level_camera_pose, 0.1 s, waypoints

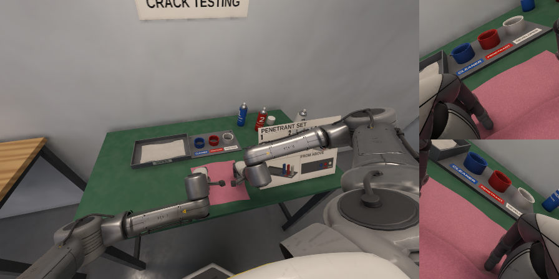R 134 667 404, -1 100 1, -18 -1 98, 13, tips 15 30 134, 16 72 135, 6 46 80, -11 43 72. L -11 667 378, 18 98 4, 19 0 -98, 15, tips 15 -30 134, 17 -74 135, 7 -47 81, -11 -43 72. Base. Head -22 44. Camera 684, 0 70 72, 100 0 0
R533667351499600501482499598013t500500500i500500500m500500500r500500500 L497667345518598504519500402015t500500500i500500500m500500500r500500500 B500500500 E500500

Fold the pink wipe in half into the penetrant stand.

R533667352499600502482498598005t501505500i501492500m501500500r500500499 L497667345519598503518500402008t500495500i499505500m500501499 E504499
